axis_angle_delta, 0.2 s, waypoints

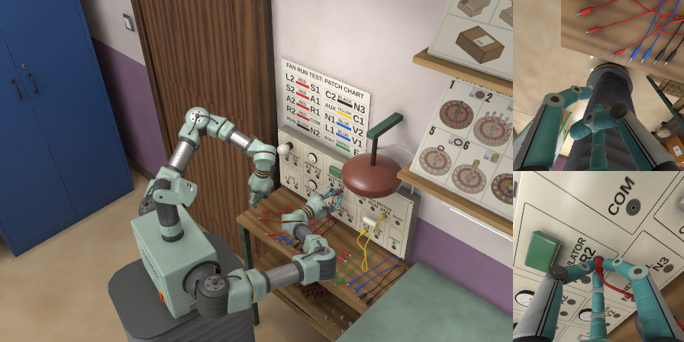R 703 58 220, 98 18 -5, -4 -1 -100, 11, tips 0 -13 146, 14 8 147, -10 5 147. L 438 214 200, -14 10 -98, 82 -55 -18, 29, tips 0 -29 102, 17 -9 146, -17 -10 146. Base. Camera -242 -1092 1551, 36 69 -63, 85 -51 -7

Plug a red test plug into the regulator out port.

right position: 0.1 0.0 0.0; gripper: 2.2; thumb: 0.0 -0.8 0.0; index: 0.6 0.4 -0.1; middle: -0.8 0.5 -0.1
left position: 1.1 -0.1 -8.4; rotation: -0.57 -0.82 0.00 14.4; gripper: 2.9; thumb: 0.0 0.0 0.0; index: 0.0 0.0 0.0; middle: -0.1 0.0 0.0
